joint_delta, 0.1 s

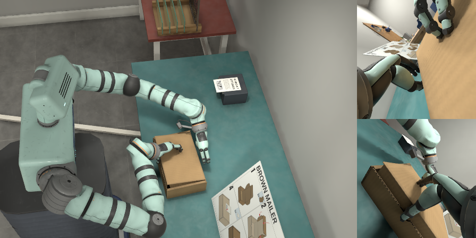R joints 66 35 -74 122 49 -100 110, 436 8 88, 18 5 -98, 92 34 18, 81, tips 11 -8 104, 18 89 104, 4 92 104. L joints 59 24 -43 60 118 -61 -54, 582 -9 55, 13 -36 -92, -6 93 -37, 26, tips 15 -20 104, 18 -59 105, 4 -59 106. Torso joints 242. Base. Camera 292 -852 1563, 12 57 -81, 99 -17 3

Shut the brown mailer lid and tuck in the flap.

R477498481506447509505488t501502500i500495501m499498501 L500500500500500500500499t498500500i500500499m500500500 B500500500
